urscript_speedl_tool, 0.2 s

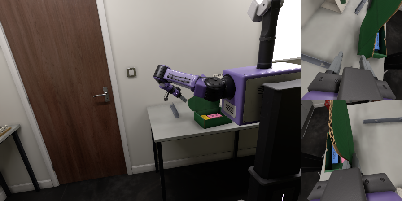R 497 521 1351, -68 71 -19, -27 0 96, 7. L 215 514 1339, 68 71 17, 25 0 -97, 54. Base. Camera 695, -3 35 94, 100 10 0

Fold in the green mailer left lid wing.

speedl(in_tool([0.000, 0.000, 0.000, 0.00, 0.00, 0.00]), a=5) # right
rq_move(255) # right
speedl(in_tool([0.001, 0.059, 0.014, 0.00, 0.00, 0.00]), a=5) # left
rq_move(108) # left
set_base([0.000, 0.000, 0.00])
